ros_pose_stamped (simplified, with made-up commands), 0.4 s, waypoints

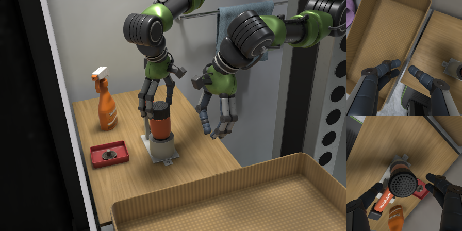R 521 107 162, 12 8 -99, 80 59 14, 91, tips 0 -55 145, 12 53 147, -12 53 147. L 465 329 196, 25 23 -94, 28 -95 -15, 17, tips 0 18 145, 12 -16 147, -12 -17 147. Base. Camera 805 982 677, -30 -81 -51, -93 38 -5
right_pose: {position: {x: 0.5211, y: 0.1071, z: 0.1620}, orientation: {x: 0.450, y: 0.890, z: 0.064, w: 0.034}}
right_gripper: {position: 0.0910}
right_thumb: {thumb_x: 0.0000, thumb_y: -0.0551, thumb_z: 0.1452}
right_index: {index_x: 0.0115, index_y: 0.0530, index_z: 0.1466}
right_middle: {middle_x: -0.0115, middle_y: 0.0528, middle_z: 0.1467}
left_pose: {position: {x: 0.4651, y: 0.3286, z: 0.1964}, orientation: {x: -0.976, y: -0.132, z: -0.143, w: 0.097}}
left_gripper: {position: 0.0171}
left_thumb: {thumb_x: 0.0000, thumb_y: 0.0177, thumb_z: 0.1451}
left_index: {index_x: 0.0115, index_y: -0.0159, index_z: 0.1466}
left_middle: {middle_x: -0.0115, middle_y: -0.0170, middle_z: 0.1469}
base: {forward: 0.0000, left: 0.0000, turn_left: 0.000}

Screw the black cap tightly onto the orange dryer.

right_pose: {position: {x: 0.5196, y: 0.1054, z: 0.1819}, orientation: {x: 0.405, y: 0.890, z: 0.178, w: 0.110}}
right_gripper: {position: 0.0935}
right_thumb: {thumb_x: 0.0000, thumb_y: -0.0555, thumb_z: 0.1459}
right_index: {index_x: 0.0115, index_y: 0.0548, index_z: 0.1464}
right_middle: {middle_x: -0.0115, middle_y: 0.0549, middle_z: 0.1465}
left_pose: {position: {x: 0.4649, y: 0.3284, z: 0.1966}, orientation: {x: -0.976, y: -0.132, z: -0.143, w: 0.097}}
left_gripper: {position: 0.0168}
left_thumb: {thumb_x: 0.0000, thumb_y: 0.0178, thumb_z: 0.1451}
left_index: {index_x: 0.0115, index_y: -0.0156, index_z: 0.1460}
left_middle: {middle_x: -0.0115, middle_y: -0.0167, middle_z: 0.1469}
base: {forward: 0.0000, left: -0.0002, turn_left: 0.000}
